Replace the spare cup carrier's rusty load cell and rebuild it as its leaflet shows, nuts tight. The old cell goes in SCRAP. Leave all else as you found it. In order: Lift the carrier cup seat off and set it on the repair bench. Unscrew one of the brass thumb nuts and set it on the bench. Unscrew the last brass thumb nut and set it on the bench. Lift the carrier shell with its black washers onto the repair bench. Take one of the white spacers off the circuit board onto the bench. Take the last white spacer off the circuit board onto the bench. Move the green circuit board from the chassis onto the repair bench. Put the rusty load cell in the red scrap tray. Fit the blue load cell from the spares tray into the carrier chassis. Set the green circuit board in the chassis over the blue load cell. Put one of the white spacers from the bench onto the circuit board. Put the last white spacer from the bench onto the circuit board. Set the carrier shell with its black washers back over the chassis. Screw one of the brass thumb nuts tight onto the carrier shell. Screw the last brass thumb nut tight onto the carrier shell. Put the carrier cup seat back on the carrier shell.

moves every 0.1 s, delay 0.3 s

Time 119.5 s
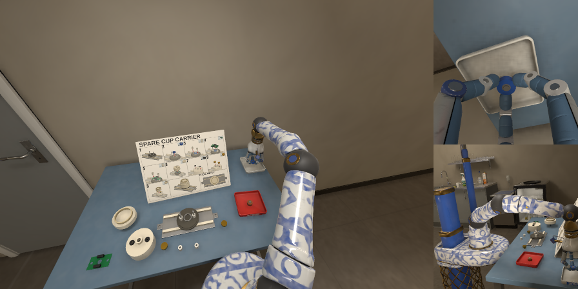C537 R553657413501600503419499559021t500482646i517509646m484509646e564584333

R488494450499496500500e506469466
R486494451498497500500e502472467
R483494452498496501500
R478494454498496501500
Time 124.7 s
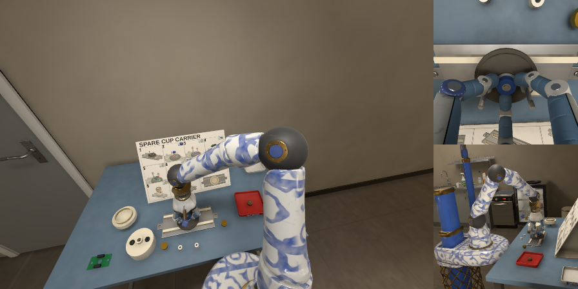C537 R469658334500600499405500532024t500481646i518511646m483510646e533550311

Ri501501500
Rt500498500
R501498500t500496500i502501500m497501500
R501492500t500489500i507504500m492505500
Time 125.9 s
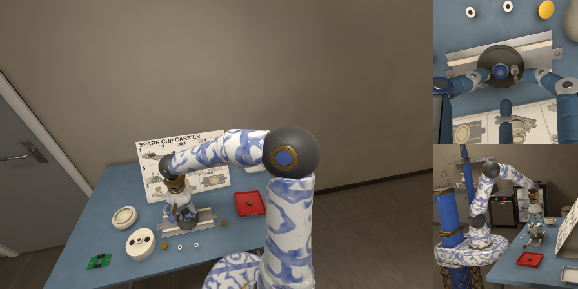C537 R464644331500600500417500556053t500465647i529517647m471517647e532545302

R451508475500528501500
R450508474500527501500
R450508475500527501500
R451508475500527501500
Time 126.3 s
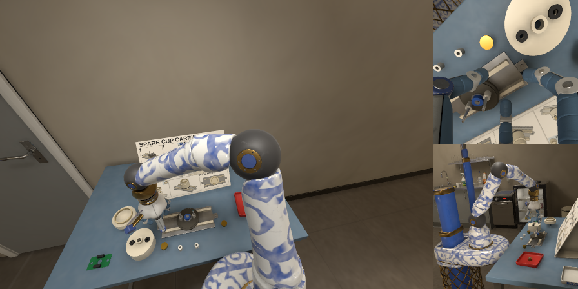C537 R444646320501600500447501585052t500466647i529517646m471517647e517548304

R452509475501528501500
R453511476501527501500
R457513478501525501500e463522492
R464516482500521501500
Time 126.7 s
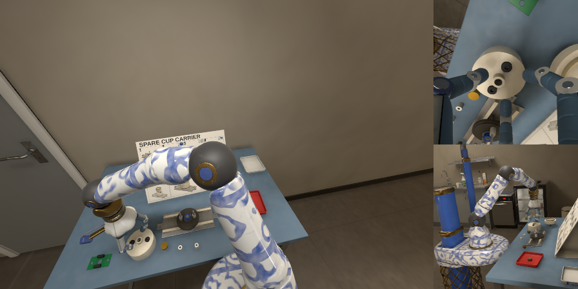C537 R422650309501600499487501599052t500466647i529517646m471517647e498554304

R473519487500518502500
R481517491501514502500
R487513494501509501500
R493507497500505501500
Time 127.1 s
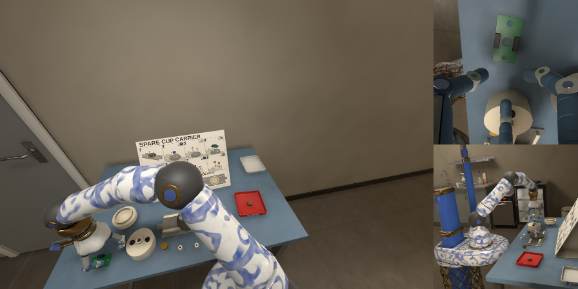C537 R404656300502600500523500597052t500466647i529517646m471517647e481564300

hold
hold
R500505501
R499511500500501500500
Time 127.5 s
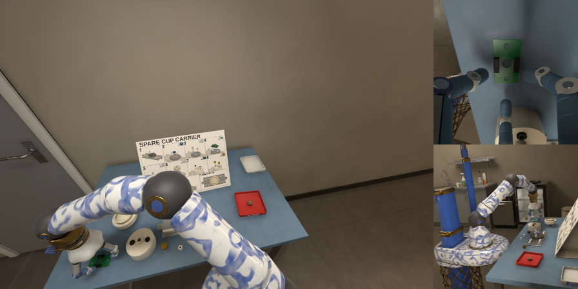C537 R399661297501600500535499594052t500466647i529517646m471517647e475569297

R499513500
R500512500t500503500i498499500m503498500
R500507500t500509500i493496500m507496500
R500502500t500512500i490494500m511494500
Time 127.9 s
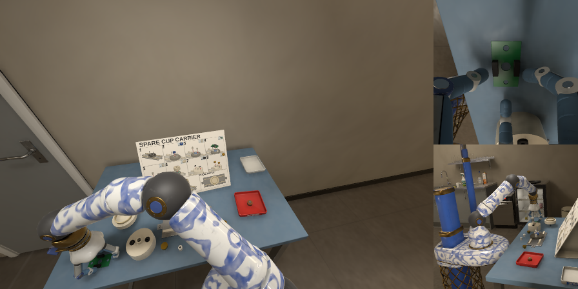C537 R399664298501600500536499593052t500466647i529517646m471517647e474570298

Rt500508500i493496500m506496500
Rt500502498i497497498m502499498
Rt500504497i493494496m504498497
Rt500507496i491492495m506496496
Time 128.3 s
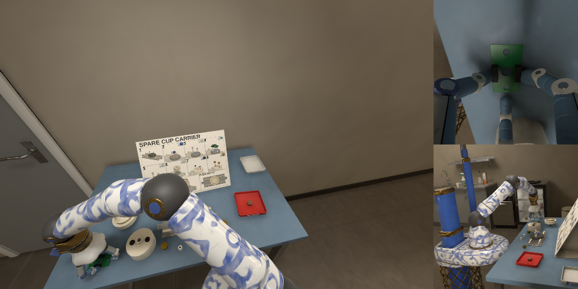C537 R399667298501600500536500593039t500472648i525516647m478513647e473571298

Ri492493496
Rt500510497i491491496m505497498
R500498500t500508498i494492498m501499500
R500496500t500506498i496492498m499501501
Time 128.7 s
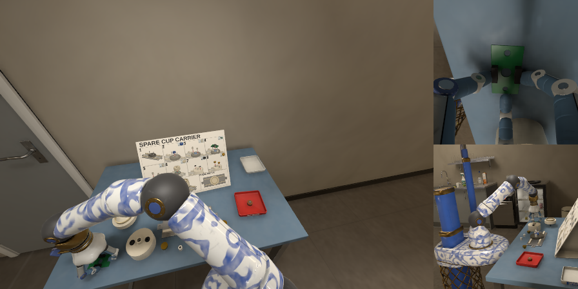C537 R399667298501600500536500593034t500472646i523516646m483510644e473571298

R502489501t500505499m497502502
R504480501i497492498
R509474504t500504499m497502501
R517471509
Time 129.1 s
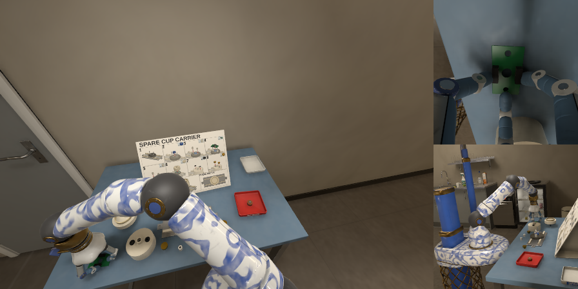C537 R399666298501600500536499593033t500473646i523516646m485509643e474571298

R527474514500499500500i497494498e528478506
R537481518
R542488521i497494499
R543491521
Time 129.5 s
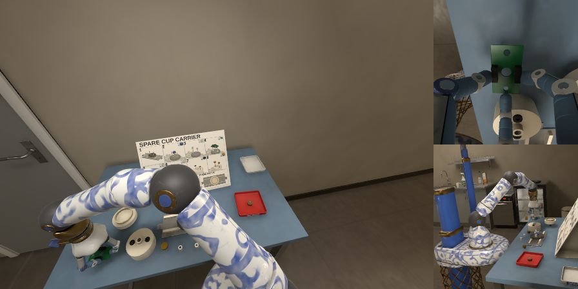C537 R405654301500600500536500593036t500472647i524515646m482511644e480564297

R543492521500499499500
R543493522m499500500
R544493522t500504499
R543493522499499499500
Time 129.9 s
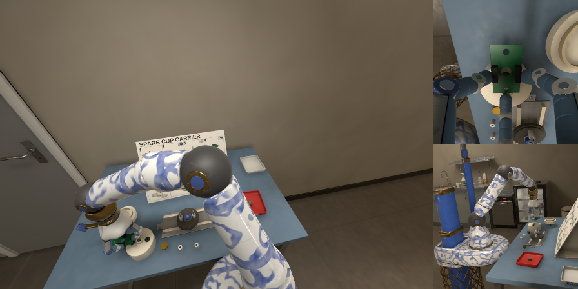C537 R423649309499600500535500594037t500472647i526515647m481511645e495553299

R544493522e530488494
R544493522
R543493521
R543494521500499499500
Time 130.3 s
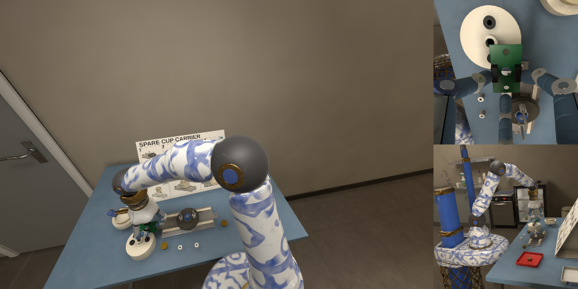C537 R442645319499600500533500594037t500472647i526515647m481511645e510546296

R542494521
R538495519
R530499515
R521507510500499499500
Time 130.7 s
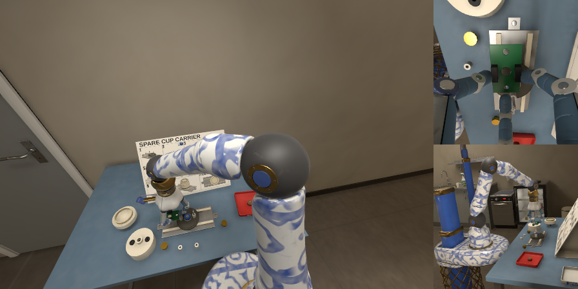C537 R459643327499600500532500595037t500472647i526515647m481511645e521541291

R512510506
R505508503
R501504501
R500502500
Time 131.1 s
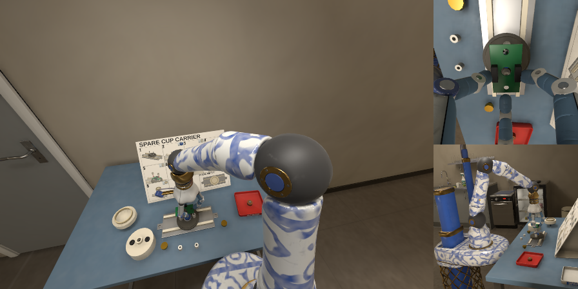C537 R473644334500600500531500595037t500472647i526515647m481511645e526539287

hold
hold
hold
R500500499500501501500
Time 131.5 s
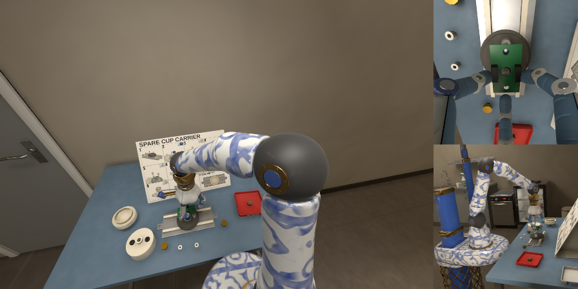C537 R474645335500600500531500595037t500472647i526515647m481511645e526540289

R500501498501502501500
R500502499501502501500
R500504500
R500505500
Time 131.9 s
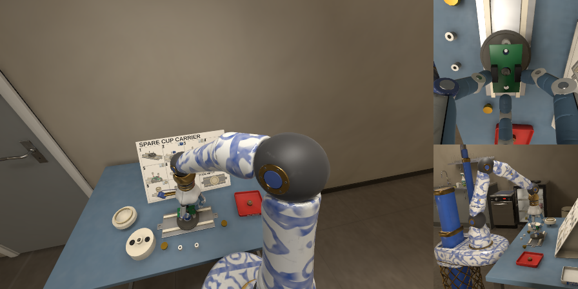C537 R474646335499600500532500595037t500472647i526515647m481511645e526539288

R500505500
R500505500
R500505500
R500505500
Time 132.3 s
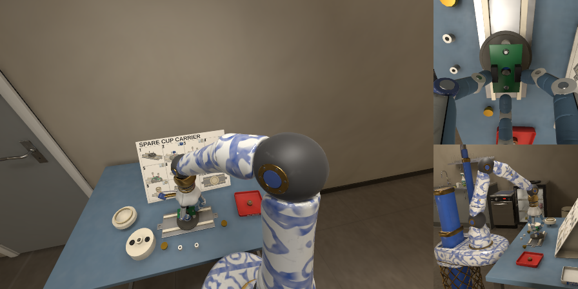C537 R474647334499600501534500594037t500472647i526515647m481511645e526540289

R500505500
R500505500
R500505500
R500505500
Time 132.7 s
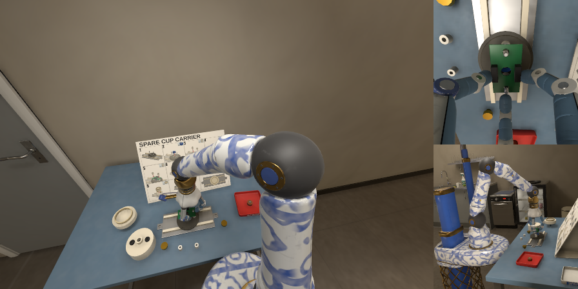C537 R474650334499600501534500594037t500472647i526515647m481511645e525540290

R500505500
R500505500
R500504500
R500504500
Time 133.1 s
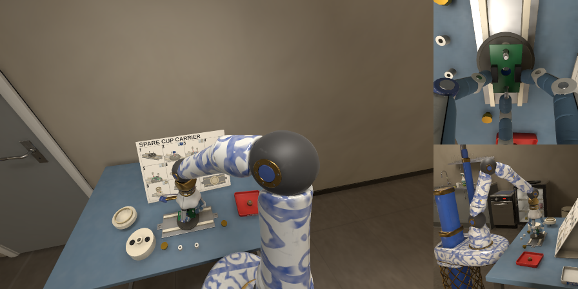C537 R474652334499600501534500594037t500472647i526515647m481511645e525541292

R500505500
hold
hold
R500500500
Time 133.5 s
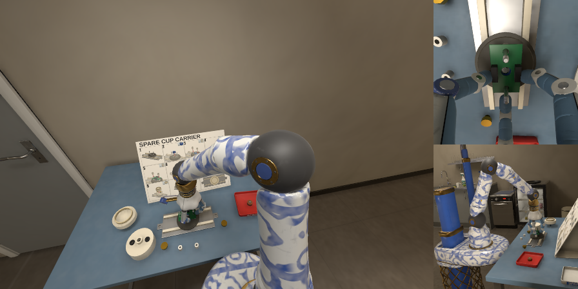C537 R474655335499600501534500594037t500472647i526515647m481511645e524541293

hold
hold
hold
Ri495495498
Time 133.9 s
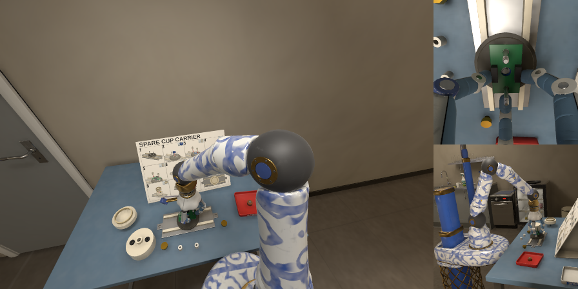C537 R474655335499600501534500594037t500472647i526515647m481511645e524541294

hold
Rt500502499i497497499
Rt500499500i501500500
Rm499501500
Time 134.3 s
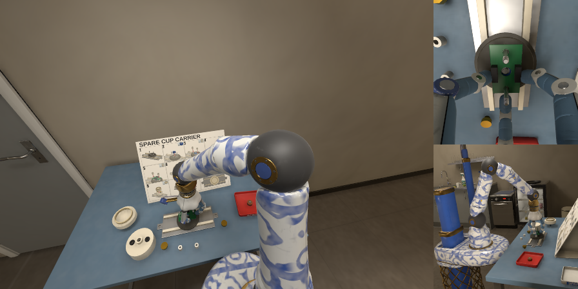C537 R474655335499600501534500594037t500472647i525515647m481511645e524541294

Rt500498500i502501500m498501500
Rt500498500i502501500m497502500
Rt500497500i503501500m497502500
Rt500496500i504502500m493504501
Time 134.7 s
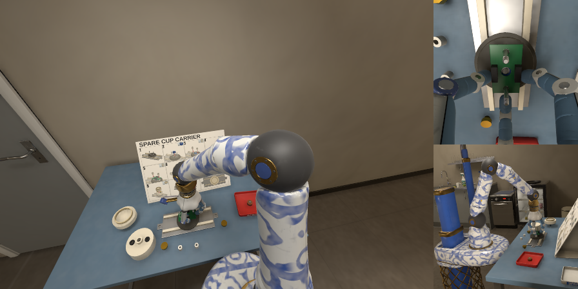C537 R474655335499600501534500594039t500471647i526516647m480511645e524541294

Ri502501500
Rm494503502
R500498499m496502501
R500492499
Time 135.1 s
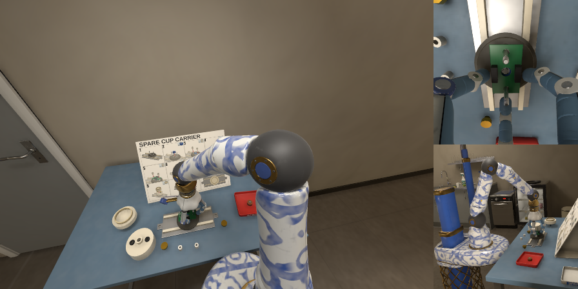C537 R474655335499600501534500594048t500467647i530517647m475514645e524541294

R500484500t500504500i497498500m503499500
R500476499t500510500i492495500m508496500
R499474495t500512500i489494500m510495500
R495484481t500503500i497498500m502499500
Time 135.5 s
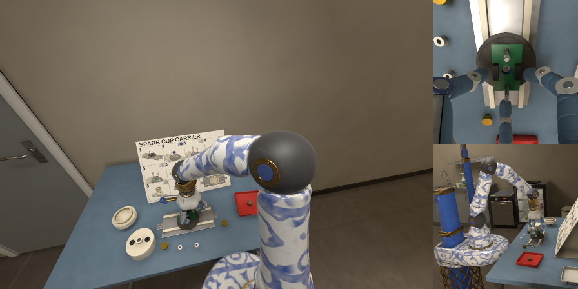C537 R474652334499600501534500594053t500466647i530518647m471517646e524541292

R490496468499499499500t500504498i494497498m505497498
R489507461t500503500i497498500m502499500
R489514461t500504500i496498500m503498500
R489517464m502499501
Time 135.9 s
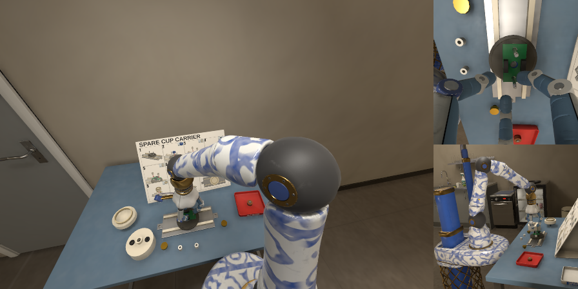C537 R472644328499600501533500594035t500475647i522513647m478513646e525538284

R491519469499499500500t500502499i497498499m502499499
R494521479t500504499i495497498m504497499
R496521488t500501500i499499500m501499500
R498518494t500502499i497498499m503498499
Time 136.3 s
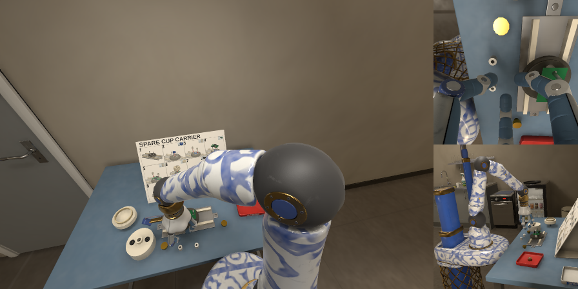C537 R467650312500600501533500595027t500479646i518511646m481511646e523537279

R500512498t500498501i502501501m499501501
R501506500i502501501
hold
hold
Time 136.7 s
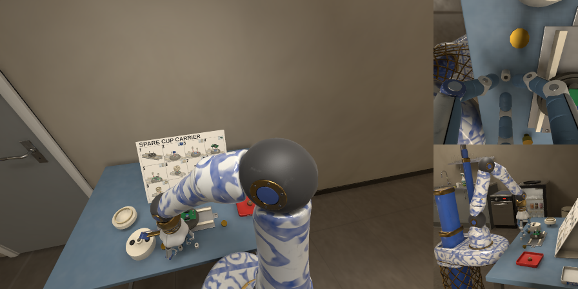C537 R465658307500600500532500595022t500481646i516509646m483510646e520539284

R500500500
R500505500
R500510500t500503500i498499500m502499500
R500511501t500505500i496498500m504498500
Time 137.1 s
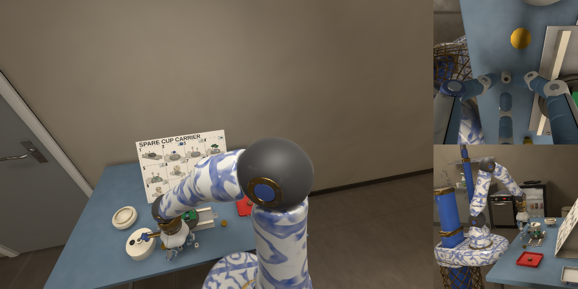C537 R466660307500600500532500595025t500480647i517510647m482510646e519539285

R500511500t500505500
R500507500t500505500i496497500m504498500
Rt500505500i496497500m504497500
Rt500505500i496497500m504497500
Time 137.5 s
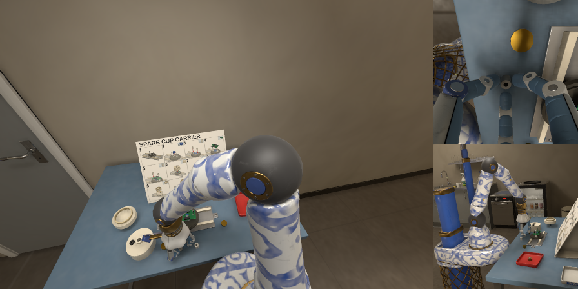C537 R465664307500600500532500595019t500483647i515509647m485509646e518541288

Rt500501500i499500500m502499500
Rt500503498i495497497m504498498
Rt500507496i491495494m508495495
R500499500i491495495
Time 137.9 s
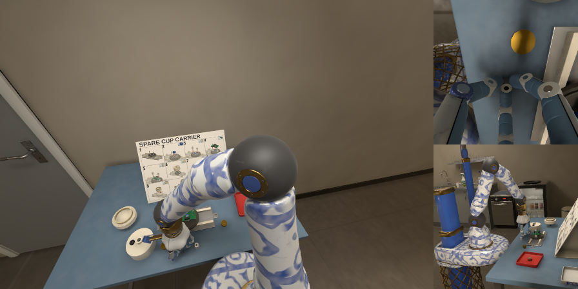C537 R465665307500600500532500595012t500487647i512507647m487507647e517541290

R500497500t500506497i492496496m507496496
R500494500
R500486501
R500478504i493495496
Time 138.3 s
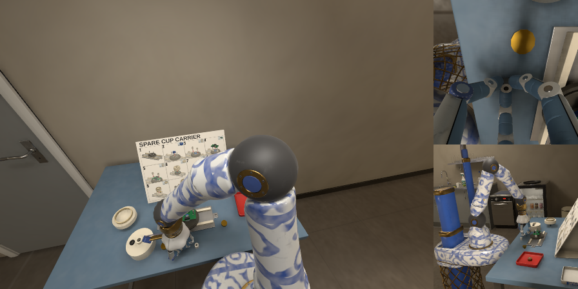C537 R465665307500600500532500595010t500488646i512507646m488507646e517541290

R499474514t500506497i492495496m508496496
R497473524t500507496i491494495m509495495
R496473532t500508496i490494494m510495494
R496474535
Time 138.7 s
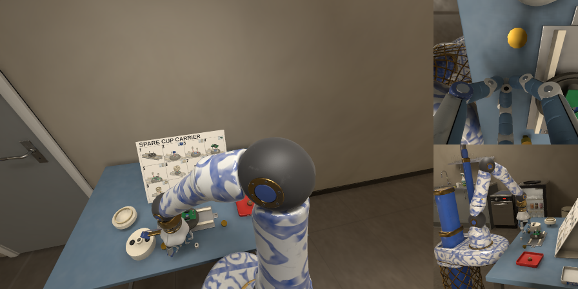C537 R465658309499600500532500595010t500488646i512507646m488507646e520539285

R496477534i489494494e503504514
R496482531m509495495
R497492524
R498503517
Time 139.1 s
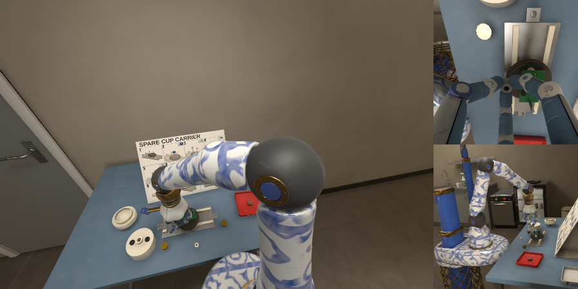C537 R464646323499600499532501595010t500488646i512506646m489507646e522539285

R499507509
R500505502
R500502499
hold
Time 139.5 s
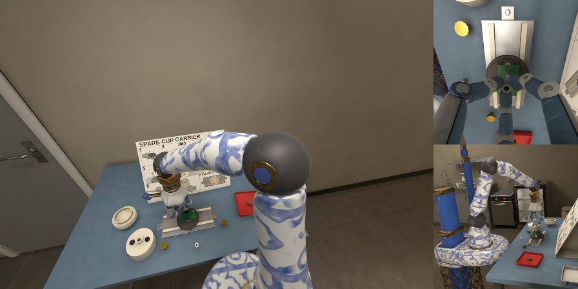C537 R463644332500600499532501595010t500488646i512506646m489507646e522541292

hold
hold
R500501500
hold
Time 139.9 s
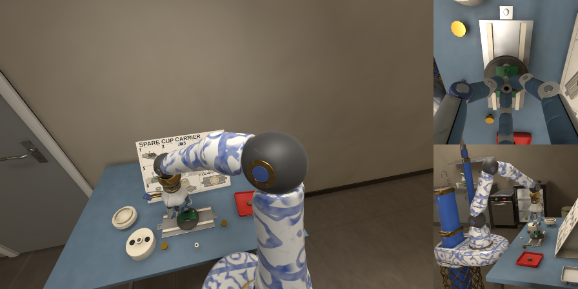C537 R463645332500600500532500595010t500488646i512506646m489507646e522541293

R500502500
R500504499
R500505500
R500505500
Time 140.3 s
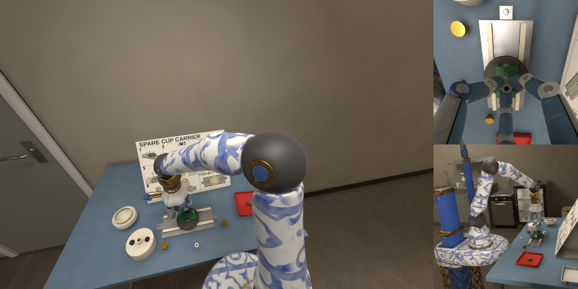C537 R462645332500600500532500595010t500488646i512506646m489507646e522542293

R501505500
R501505500
R500505500
R500505500
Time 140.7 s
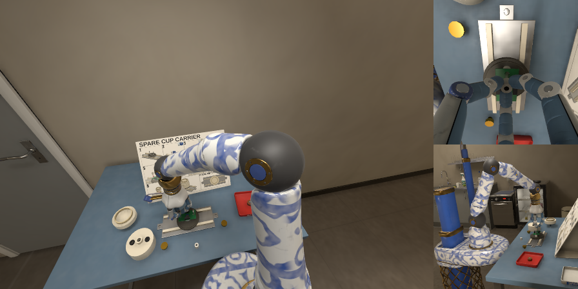C537 R462647332500600500532500595010t500488646i512506646m489507646e521542294

R500505500
R500504500
R500504500
R500505500
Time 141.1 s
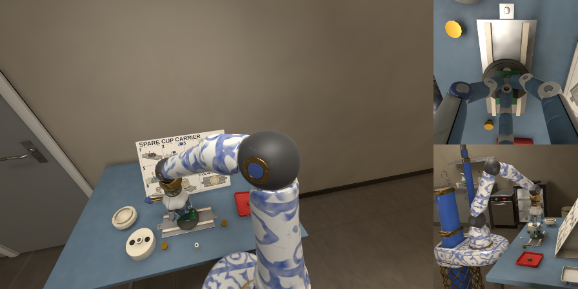C537 R463650332500600500532500595010t500488646i512506646m489507646e521543295

R500505500
R500505500
R500505500
R500504500
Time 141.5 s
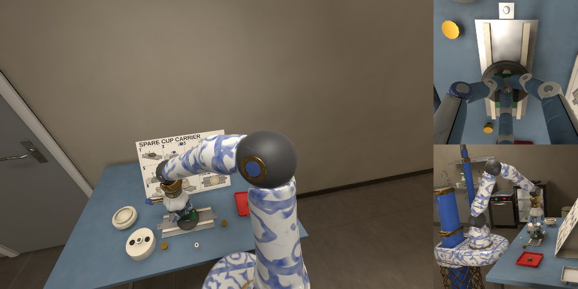C537 R463652332500600500532500595010t500488646i512506646m489507646e520543296

R500502500
R501501500
hold
R500501500
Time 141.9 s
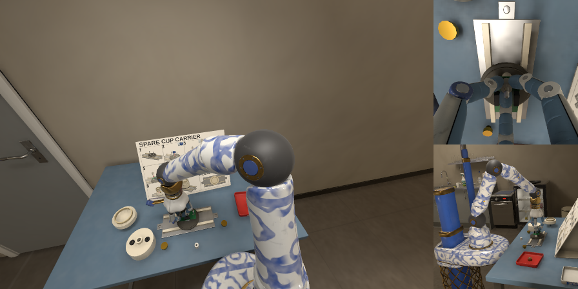C537 R462654332500600500532500595010t500488646i512506646m489507646e520544297

Rt500506498i492495496m507496497
Rt500502499i497498499m502499499
Rt500499500i501500500m499500500
Rt500499500i501501500m499501500
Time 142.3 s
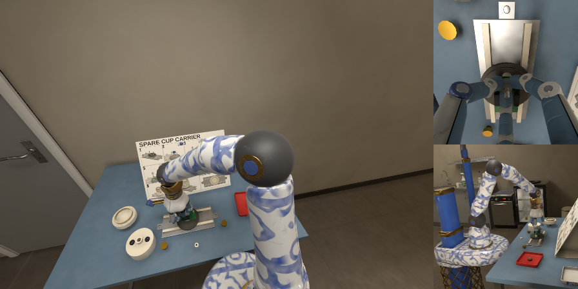C537 R462654332500600500532500595010t500488646i512506646m489507646e520544298

Rt500498500i502501500m499501500
Rt500497500i502501500m498501500
Rt500493500i505503500m495503500
Ri505503500
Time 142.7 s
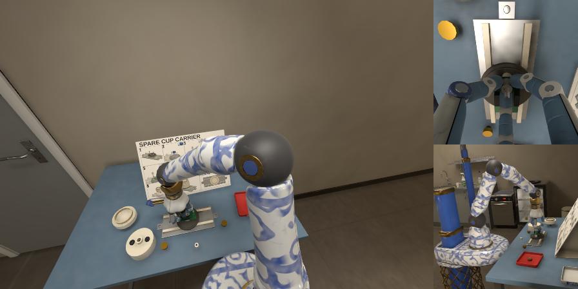C537 R463654332500600500532500595013t500487646i513507647m487508646e520544298

R500497500t500494500i505503500
R500488500t500497500i502502500
R501480499500497500500t500499500i500501500
R504475495500487500500t500501500i499500500
